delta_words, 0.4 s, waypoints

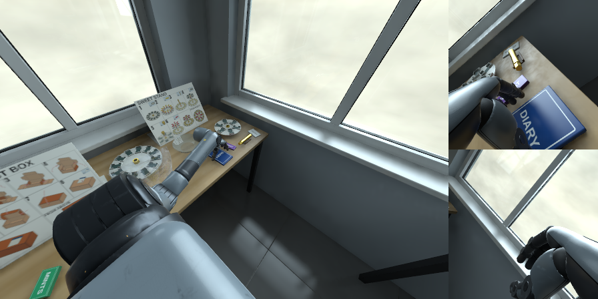R 521 309 115, 15 93 35, 31 -38 87, 30, tips 17 24 123, 26 70 125, 6 70 124, -15 70 121. L -26 647 637, 0 100 0, -64 0 -77, 96, tips 17 13 122, 29 -106 123, 6 -107 125, -18 -107 121. Base. Head 42 44. Camera 1448, 0 69 72, 100 0 0

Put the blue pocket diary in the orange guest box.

R right 0t500499500i500500501m500500500r500500500 L down 9t500500500i500500501m500500500r500500500
